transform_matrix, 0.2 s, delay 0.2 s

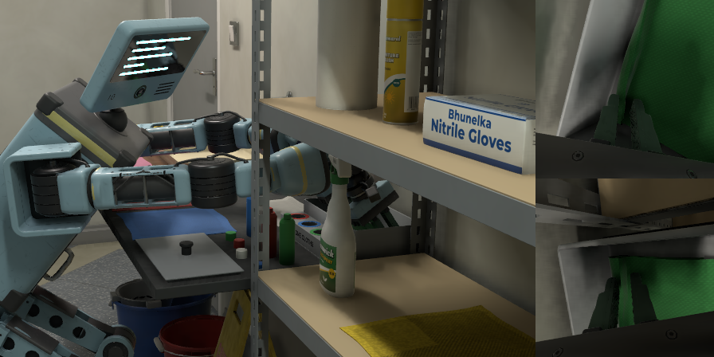R 828 -175 32, 56 -3 -83, -76 -42 -50, 15. L 765 6 31, 50 0 -86, -79 -40 -46, 15. Base. Camera 533 -1975 576, 1 98 -22, 100 0 1
right matrix: 0.333 -0.760 0.558 0.828 -0.908 -0.418 -0.026 -0.175 0.253 -0.498 -0.829 0.032; gripper: 0.015
left matrix: 0.342 -0.794 0.502 0.765 -0.918 -0.396 -0.001 0.006 0.199 -0.461 -0.865 0.031; gripper: 0.015
base: 0.000 0.000 0.000

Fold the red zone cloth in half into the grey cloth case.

right matrix: 0.332 -0.757 0.563 0.830 -0.910 -0.414 -0.021 -0.175 0.249 -0.505 -0.826 0.032
left matrix: 0.343 -0.793 0.503 0.767 -0.918 -0.396 0.001 0.007 0.199 -0.462 -0.864 0.031
